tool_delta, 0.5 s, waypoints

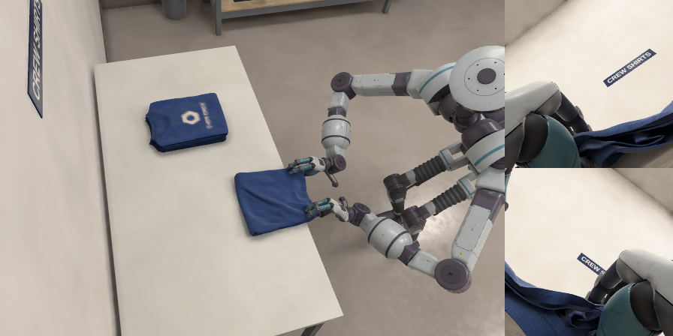R 266 1496 1026, -94 21 -28, -17 -97 -16, 16, tips 21 41 152, 30 77 154, 6 78 154. L 326 1496 819, -94 21 -27, 21 98 2, 3, tips 23 -50 149, 30 -72 152, 6 -74 152. Base. Camera 1509, 5 82 57, 100 -6 0

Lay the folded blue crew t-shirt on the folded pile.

R499504499500500500484t503523492i499485495m500493497 L500496498500500500497t501485495i500512496m500506500 B500500500
